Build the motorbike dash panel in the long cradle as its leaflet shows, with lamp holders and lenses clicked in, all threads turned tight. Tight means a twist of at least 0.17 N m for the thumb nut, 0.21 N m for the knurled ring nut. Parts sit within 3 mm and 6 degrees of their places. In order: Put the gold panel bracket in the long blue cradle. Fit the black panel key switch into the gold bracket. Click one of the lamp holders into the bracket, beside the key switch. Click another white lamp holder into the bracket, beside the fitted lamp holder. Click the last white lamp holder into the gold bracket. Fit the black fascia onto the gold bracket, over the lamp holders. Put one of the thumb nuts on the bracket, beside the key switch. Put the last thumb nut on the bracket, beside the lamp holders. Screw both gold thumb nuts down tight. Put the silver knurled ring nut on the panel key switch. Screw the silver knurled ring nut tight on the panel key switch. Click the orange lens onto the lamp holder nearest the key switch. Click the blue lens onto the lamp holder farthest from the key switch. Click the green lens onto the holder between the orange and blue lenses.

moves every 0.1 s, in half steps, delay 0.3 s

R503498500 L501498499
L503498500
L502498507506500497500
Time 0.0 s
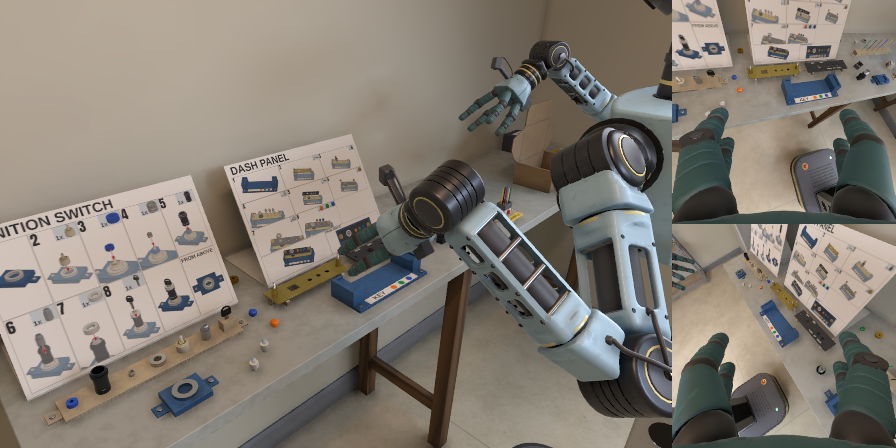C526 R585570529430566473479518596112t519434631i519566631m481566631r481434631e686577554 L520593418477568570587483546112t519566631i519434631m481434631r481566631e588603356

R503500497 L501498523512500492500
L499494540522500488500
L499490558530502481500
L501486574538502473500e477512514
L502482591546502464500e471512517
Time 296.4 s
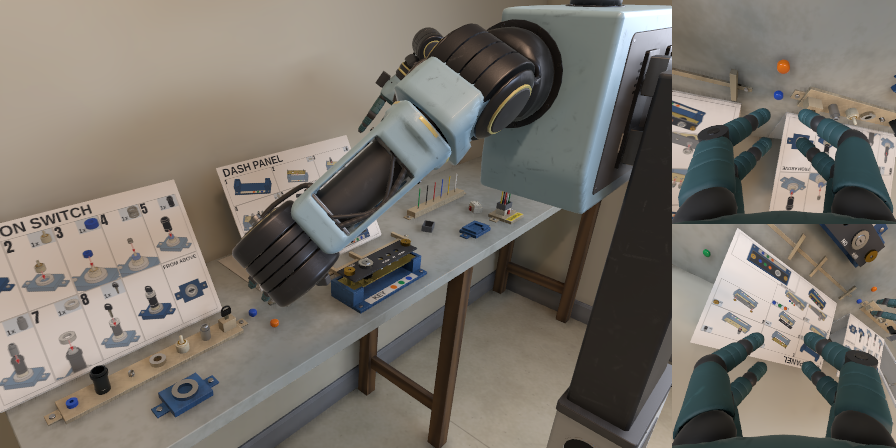C526 R520574528447584510481500402040t519472631i519528631m481528631r481472631e624547526 L465634452449582525456500410028t518522631i519478631m481478631r481522631e487567365

L503560500
L503554497
L501542499
L501532499
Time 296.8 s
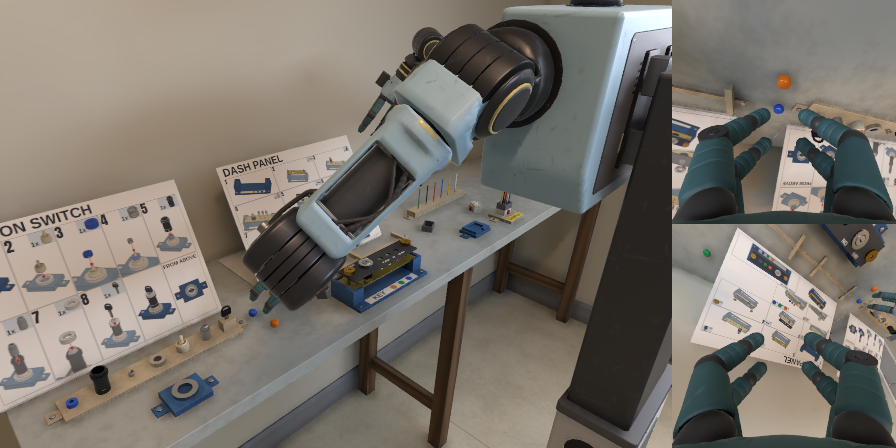C526 R520574528447584510481500402040t519472631i519528631m481528631r481472631e624547526 L465643453449582525456500410028t518522631i519478631m481478631r481522631e489570367

L501518499
L501508499
hold
L501500499
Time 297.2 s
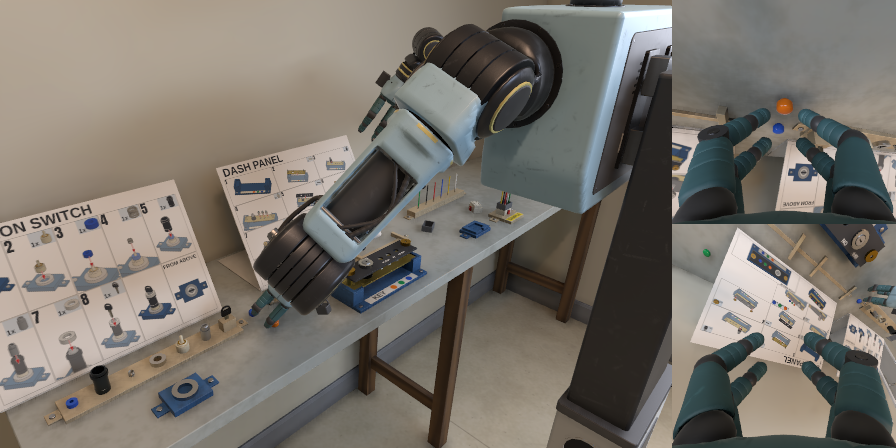C526 R520574528447584510481500402040t519472631i519528631m481528631r481472631e624547526 L465651453449582525456500410028t518522631i519478631m481478631r481522631e492573370

hold
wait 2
Lt500489500i500511500m500511500r500489500
Lt500498500i500504499m500505499r500496499
Lt500497500i500503500m500504500r500497500
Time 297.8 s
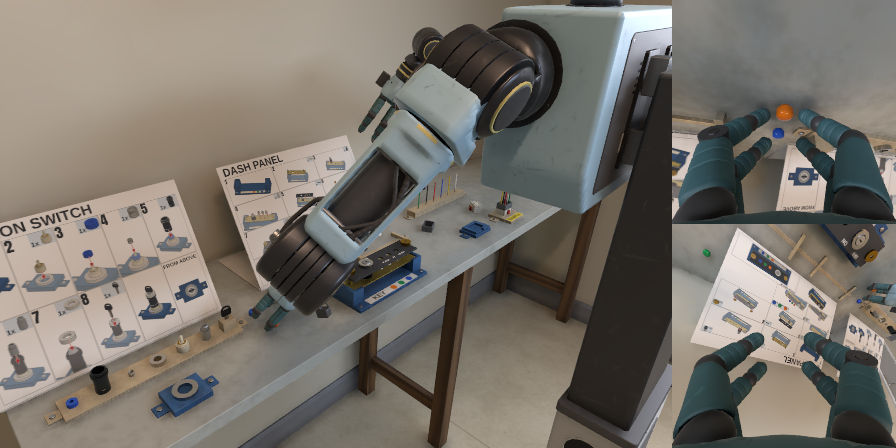C526 R520574528447584510481500402040t519472631i519528631m481528631r481472631e624547526 L466653453449582525456500410028t518522631i519478631m481478631r481522631e492574370

Lt500495500i500505500m500505500r500495500
Lt500495500i500504500m500504500r500496500
Lt500495500i500504500m500504500r500496500
Lt500498499i500503499m500502499r500498499
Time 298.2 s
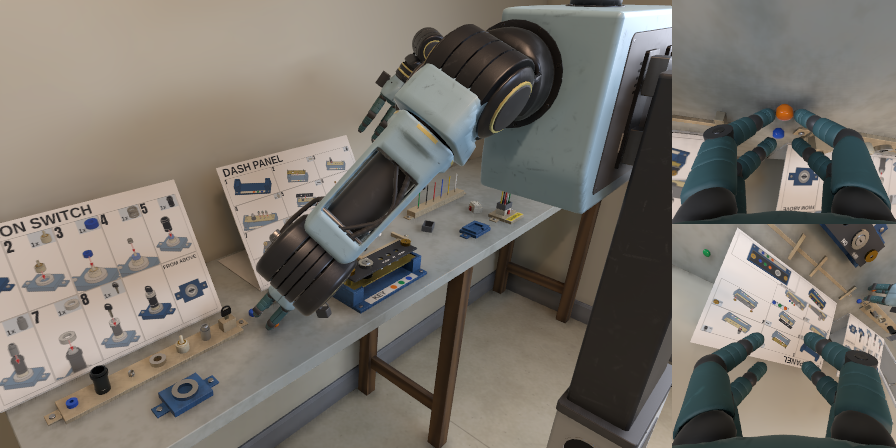C526 R520574528447584510481500402040t519472631i519528631m481528631r481472631e624547526 L466653453449582525456500410019t518518631i519483631m481484631r481517631e492574370

Lt500495498i500509497m500506498r500494498
Lt500494497i500511495m500508496r500492496
Lm500507497r500493497
Lt500493498i500512496m500505498
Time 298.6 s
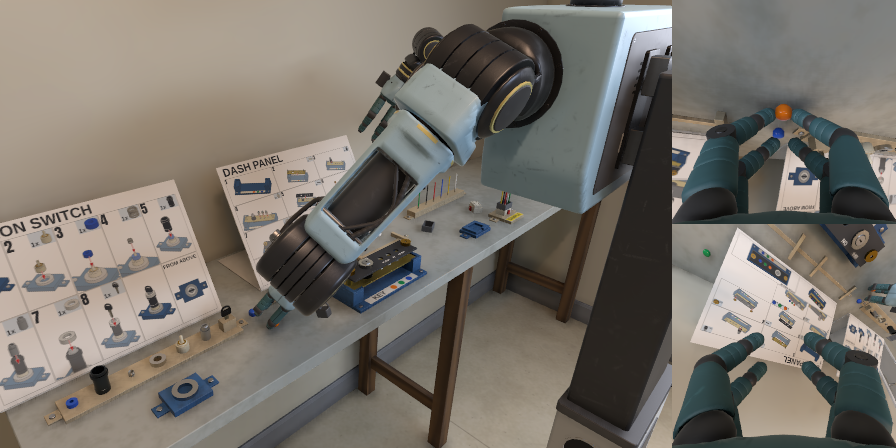C526 R520574528447584510481500402040t519472631i519528631m481528631r481472631e624547526 L466653453449582525456500410015t518515632i519484632m481488631r481513631e492574370

Li500511496
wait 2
L505476510500504500500
L510456522500512500500
L519444544500532500500
